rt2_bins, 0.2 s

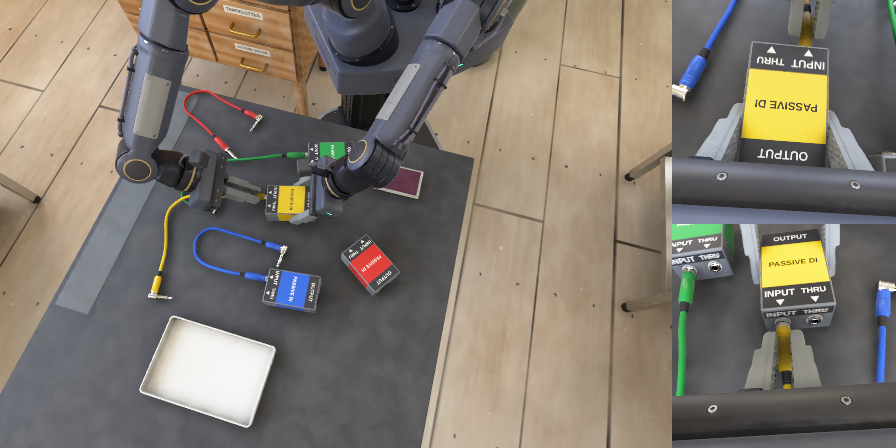R 345 -502 30, 29 74 -61, 93 -37 0, 11. L 393 -421 24, -23 -59 -77, -93 36 0, 65. Camera 725 -466 766, -33 13 -93, 35 94 1

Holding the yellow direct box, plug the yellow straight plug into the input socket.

0 128 128 128 128 127 128 176 128 128 128 129 128 127 70
